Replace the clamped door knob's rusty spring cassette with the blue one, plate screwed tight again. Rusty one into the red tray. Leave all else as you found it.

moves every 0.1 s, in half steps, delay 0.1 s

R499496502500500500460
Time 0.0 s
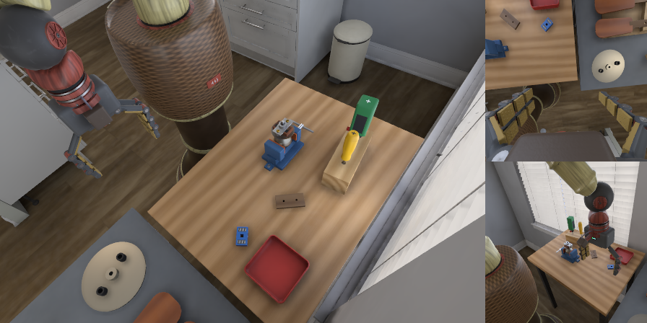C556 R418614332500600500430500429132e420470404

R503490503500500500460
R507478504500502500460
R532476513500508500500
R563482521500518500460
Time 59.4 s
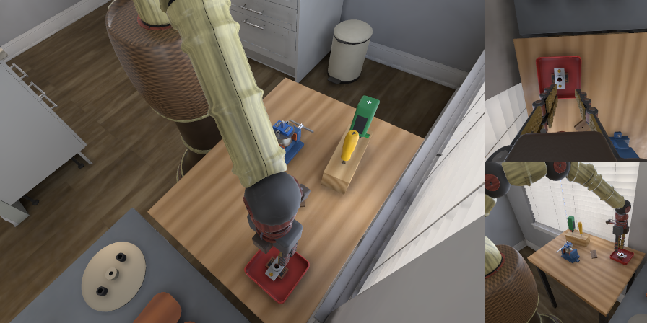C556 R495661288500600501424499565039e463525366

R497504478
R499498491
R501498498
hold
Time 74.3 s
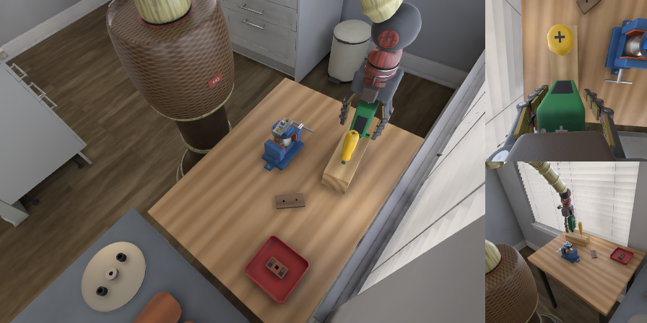C556 R557651368499600500416499554076e497505409

R491502503500500500500
R490496505
R490496505
R492496504
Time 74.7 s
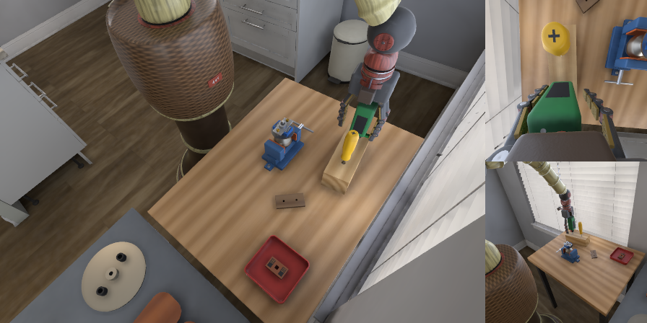C556 R556652369500600500416500553074e497505409

R492498504500500500500
R495498503
hold
hold
hold
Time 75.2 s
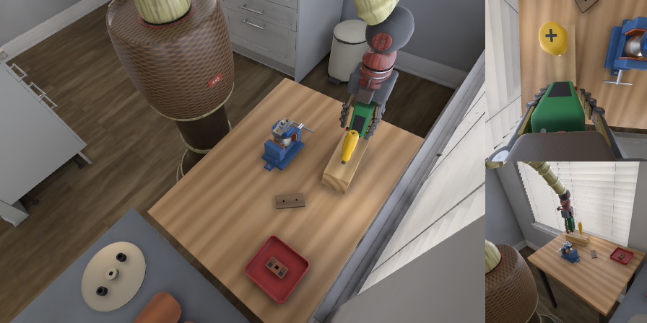C556 R556652369500600500415500553056e497505409

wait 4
R497488497
R496480494
R496472488
R494470485499500497500
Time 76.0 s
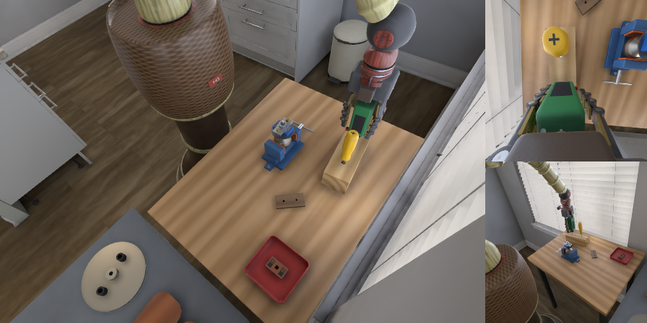C556 R556650368500600500415500553056e497504409

R495474484
R496480486497500495500
R497490491499500497500
hold
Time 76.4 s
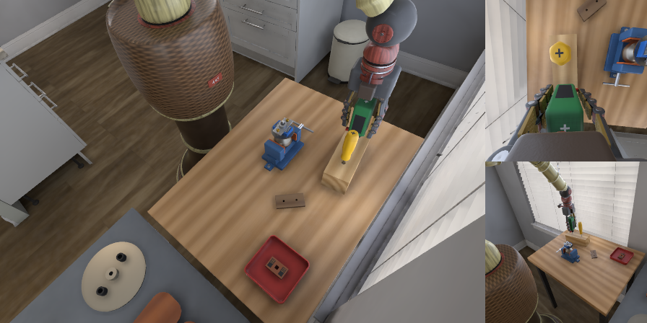C556 R555647366502600499415502553056e494501409

hold
R497496501500500500476
hold
R496494499
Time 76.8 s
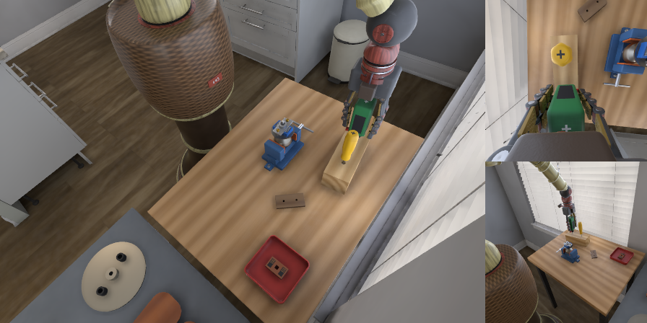C556 R555646365502600498415502553056e494501409

hold
hold
hold
hold
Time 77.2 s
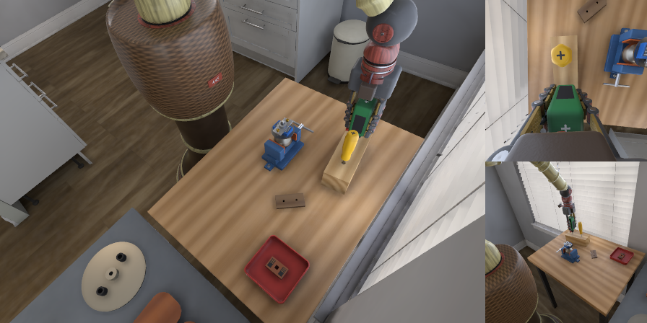C556 R555646365502600498415502553041e494501409

hold
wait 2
R497486501
R497470501
R498446499
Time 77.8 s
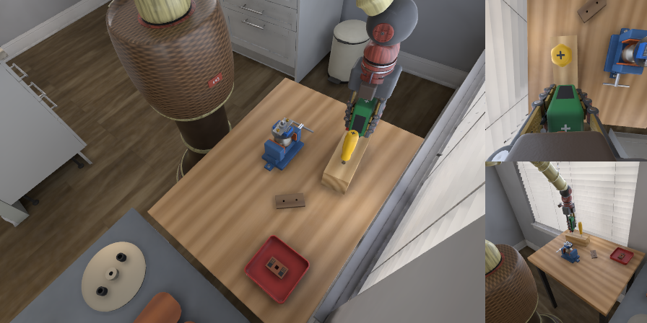C556 R555645365502600498415502553041e494501409

R496426499
R492414499
R483416501
R453430501
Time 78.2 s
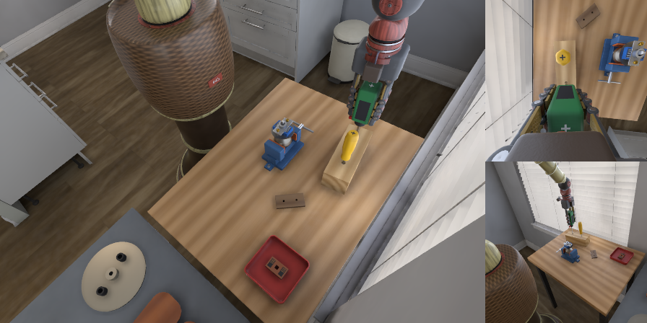C556 R554632365502600498415503553041e490493412

R423444502
R402454503499500502500
R394456503
R392460502
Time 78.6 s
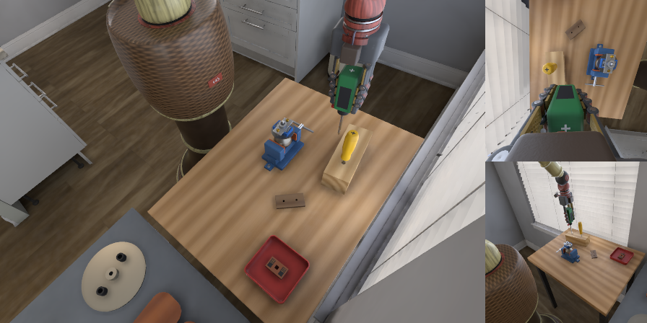C556 R542622366502600498415503553041e479482415

R392460502501500504500
R392460502
R394460503
R400464503
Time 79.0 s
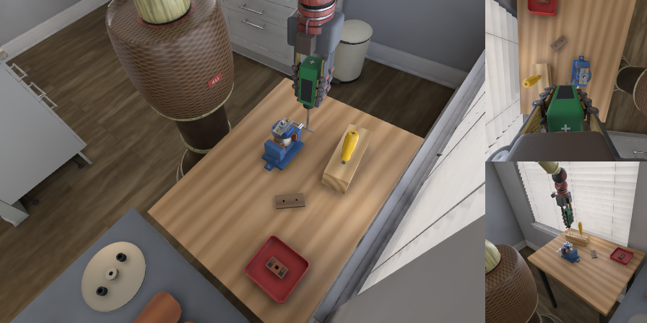C556 R518614367501600498415502553041e465472420

R411472502
R434488501
R462502500
R484508499
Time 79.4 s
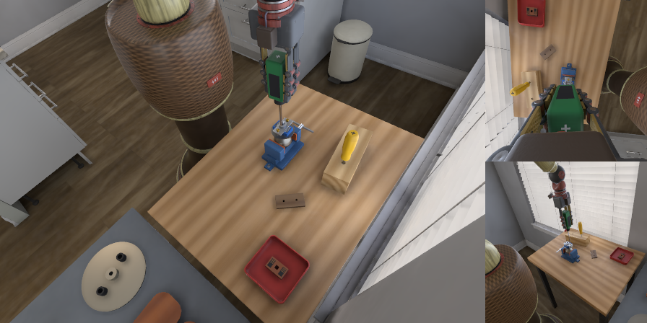C556 R502610367501600498415502553041e454466424

R494502498499500502500
hold
hold
hold
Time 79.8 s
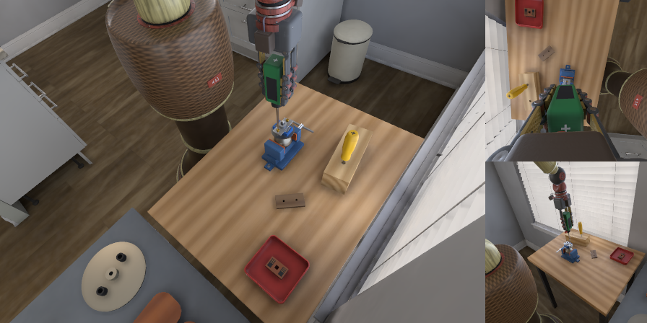C556 R501612367500600498415501553041e454467423

hold
hold
hold
hold
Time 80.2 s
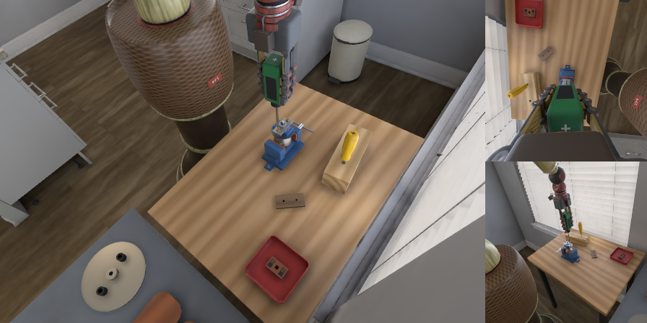C556 R501611367500600498415501553041e454466423

hold
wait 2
R497502503
R498508506
R498512506
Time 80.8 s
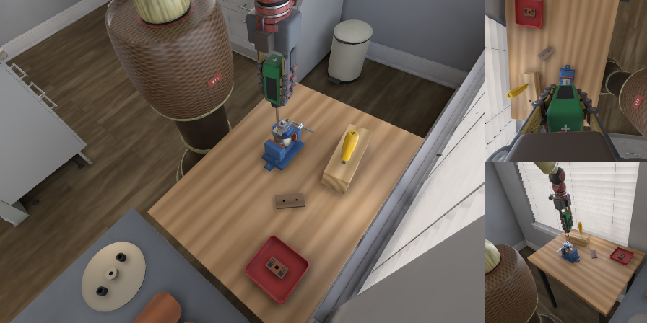C556 R501612367500600498415501553041e454467423

R497508503
R497508501
R497508501
R497510501
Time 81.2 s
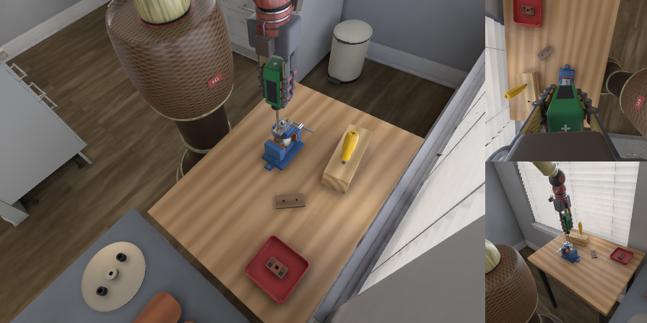C556 R501614368500600498415501553041e455468422

R497514501
hold
hold
R496514501
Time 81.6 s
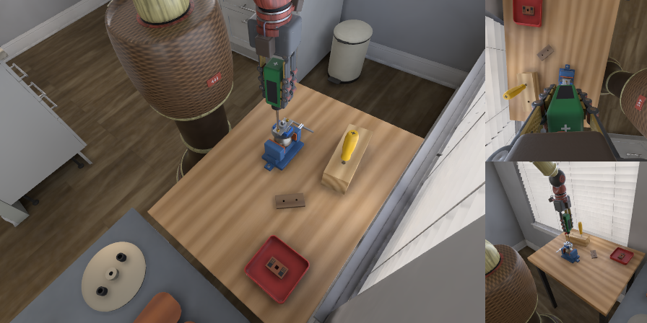C556 R501614368500600498415501553041e456468422

hold
R495514503
hold
hold
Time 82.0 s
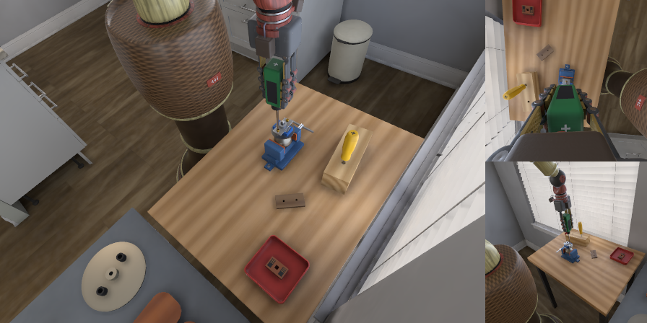C556 R501615368500600498415501553041e456468421

hold
R495514503
hold
hold
